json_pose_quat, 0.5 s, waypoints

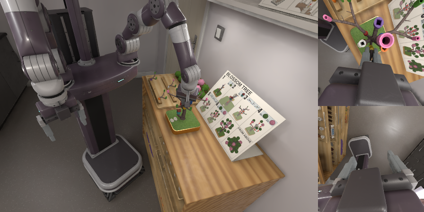R 324 -257 268, 0 0 -100, 0 -100 0, 94. L 445 256 179, -16 30 -94, 89 45 -1, 12. Base. Camera 788 -317 701, -52 56 -65, 70 71 6
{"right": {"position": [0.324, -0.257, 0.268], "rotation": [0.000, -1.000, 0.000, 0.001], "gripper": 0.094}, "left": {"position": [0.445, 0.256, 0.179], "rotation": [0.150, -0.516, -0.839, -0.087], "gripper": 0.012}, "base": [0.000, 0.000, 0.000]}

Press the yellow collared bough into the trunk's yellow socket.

{"left": {"position": [0.444, 0.255, 0.162], "rotation": [0.151, -0.520, -0.836, -0.088], "gripper": 0.000}}
